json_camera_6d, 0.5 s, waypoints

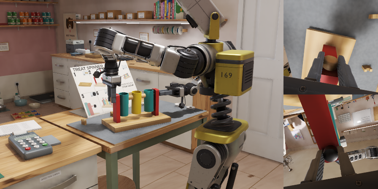R 92 -8 1665, -87 10 -48, 50 15 -86, 27. L -144 24 1532, 0 97 24, -50 -20 84, 27. Base. Camera 1390, -1 -97 -23
{"right": {"position": [0.092, -0.008, 1.665], "rotation": [0.018, 0.984, 0.180, 0.496, 0.147, -0.856], "gripper": 0.027}, "left": {"position": [-0.144, 0.024, 1.532], "rotation": [-0.867, 0.118, -0.484, -0.499, -0.204, 0.843], "gripper": 0.027}, "base": [0.000, 0.000, 0.000]}

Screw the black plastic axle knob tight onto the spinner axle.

{"right": {"position": [0.092, -0.006, 1.665], "rotation": [0.450, 0.585, -0.674, 0.207, -0.803, -0.559], "gripper": 0.023}, "left": {"position": [-0.144, 0.024, 1.532], "rotation": [-0.868, 0.119, -0.482, -0.496, -0.205, 0.844], "gripper": 0.000}, "base": [0.000, 0.000, 0.000]}
